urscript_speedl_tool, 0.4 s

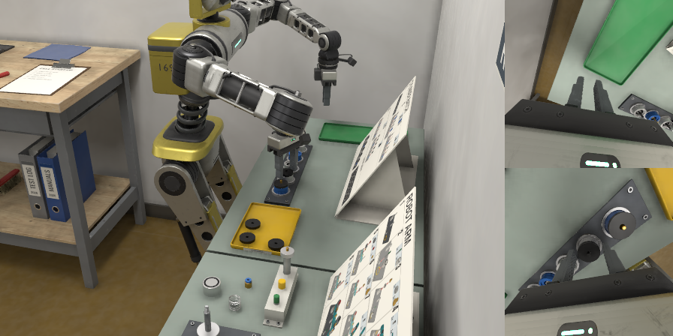R 89 776 1388, 0 100 -1, -71 0 -71, 49. L 246 720 1777, 0 100 -1, -1 -1 -100, 20. Base. Camera 821, -1 48 87, 100 1 0

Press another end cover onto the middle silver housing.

speedl(in_tool([0.076, 0.072, -0.064, 0.00, 0.00, 0.00]), a=5) # right
rq_move(135) # right
speedl(in_tool([0.000, 0.000, 0.000, 0.00, 0.00, 0.00]), a=5) # left
rq_move(208) # left
set_base([0.000, 0.000, 0.000])
